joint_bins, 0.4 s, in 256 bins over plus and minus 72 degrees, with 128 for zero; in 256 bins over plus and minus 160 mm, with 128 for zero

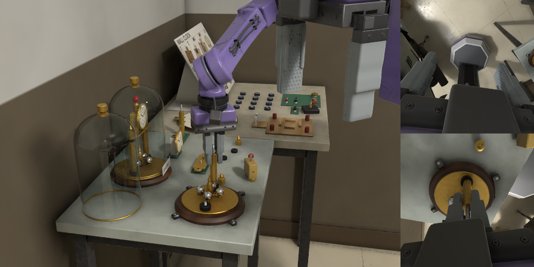R joints 123 85 35 119 -75 -83 163, 392 -381 104, 0 -1 -100, -97 24 0, 15. L joints 142 19 46 81 -8 -100 69, 531 125 414, 0 0 -100, 0 -100 0, 94. Torso joints 816. Base. Camera 836 473 551, -40 -84 -37, -90 44 -2

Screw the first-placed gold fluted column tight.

128 128 128 128 128 128 128 80 128 128 128 128 128 128 128 255 128 128 128 128
